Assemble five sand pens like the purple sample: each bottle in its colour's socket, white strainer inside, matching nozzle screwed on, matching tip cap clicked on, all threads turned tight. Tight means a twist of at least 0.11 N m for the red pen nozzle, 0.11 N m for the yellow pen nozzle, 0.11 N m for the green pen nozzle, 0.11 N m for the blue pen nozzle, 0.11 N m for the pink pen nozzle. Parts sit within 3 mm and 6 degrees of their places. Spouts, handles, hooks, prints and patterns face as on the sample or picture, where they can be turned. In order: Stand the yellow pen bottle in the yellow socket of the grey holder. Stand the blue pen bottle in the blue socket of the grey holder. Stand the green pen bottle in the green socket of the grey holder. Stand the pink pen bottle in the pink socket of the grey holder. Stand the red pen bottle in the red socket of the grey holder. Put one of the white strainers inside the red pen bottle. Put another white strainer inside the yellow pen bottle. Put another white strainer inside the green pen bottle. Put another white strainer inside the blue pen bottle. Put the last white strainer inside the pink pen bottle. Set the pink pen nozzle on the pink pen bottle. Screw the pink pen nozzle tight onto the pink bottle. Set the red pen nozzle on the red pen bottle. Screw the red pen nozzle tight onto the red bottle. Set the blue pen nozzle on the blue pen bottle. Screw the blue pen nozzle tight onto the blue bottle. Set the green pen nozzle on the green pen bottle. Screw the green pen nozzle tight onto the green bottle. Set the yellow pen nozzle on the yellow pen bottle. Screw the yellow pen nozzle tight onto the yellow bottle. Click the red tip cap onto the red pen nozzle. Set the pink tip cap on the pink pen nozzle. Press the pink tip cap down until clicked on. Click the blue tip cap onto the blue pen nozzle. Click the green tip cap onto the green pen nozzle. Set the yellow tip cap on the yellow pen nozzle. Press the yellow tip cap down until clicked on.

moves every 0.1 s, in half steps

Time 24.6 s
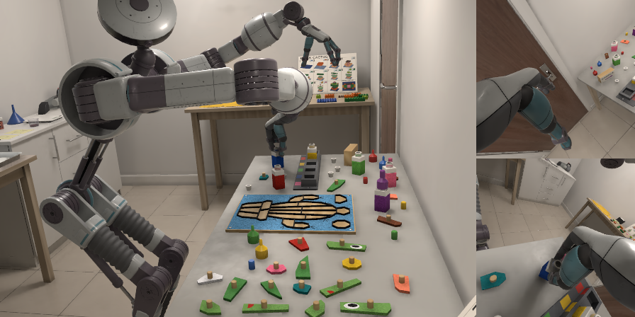C517 R528622669500600499453500588015t521533653i523582655m509555584e507539547 L585551755500600500412500548119t522514652i530370654m506370654e464544791

R515464479500506500500
R529462456500516500500t501510498m500500496e484468458
R547462431500532500500e473462432
R559464412500548500500e463452417 Le498498501
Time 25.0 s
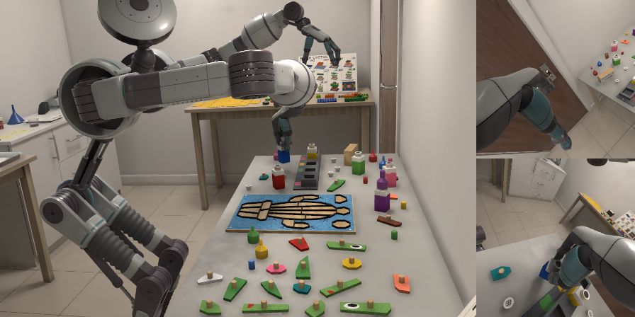C517 R535614660500600499467501594015t521533653i523582655m509555580e504533539 L585551755500600500412500548119t522514652i530370654m506370654e464544791

R564466402500556500500m500501498e455446412 Le500500500
R566466398502560499500e451436420
R563472405502556499500
R559486412499548498500
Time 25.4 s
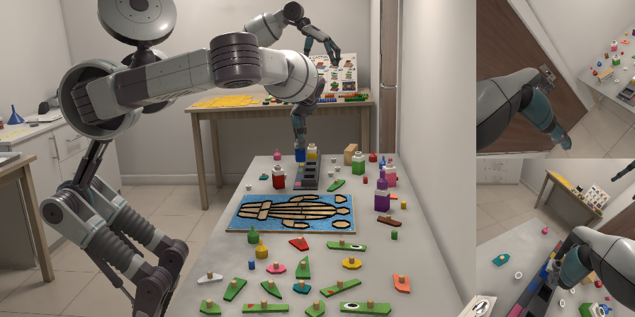C517 R548608640500600500506500600016t521533653i523582655m509556579e495522523 L585551755500600500412500548119t522514652i530370654m506370654e464544791

R547502431499534498500
R530518458499518498500
R514522480e497500495
R504514495e502500503
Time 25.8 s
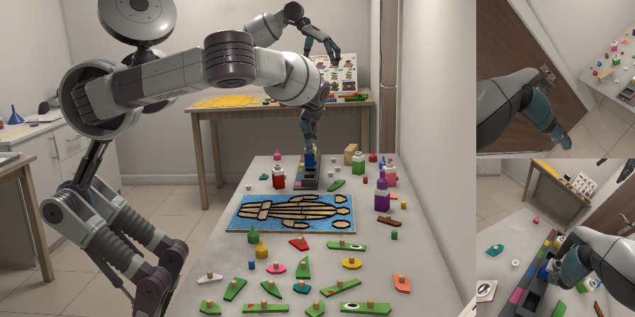C517 R554612632500600500518500598016t521533653i523582655m509556579e491521517 L585551755500600500412500548119t522514652i530370654m506370654e464544791

hold
hold
R500498500500502500500
hold
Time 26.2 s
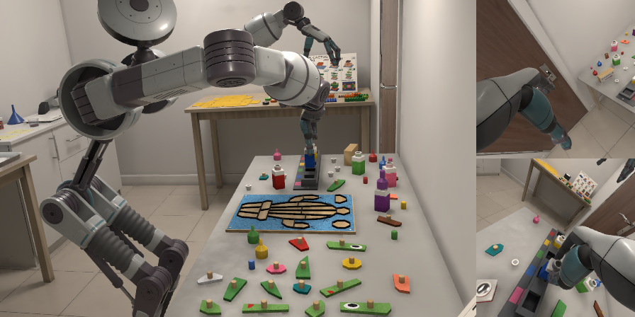C517 R554612632501600500518500598016t521533653i523582655m509556579e491521518 L585551755500600500412500548119t522514652i530370654m506370654e464544791

hold
hold
R500504500501502502500
R502508499502504503500
R503512498502506503500
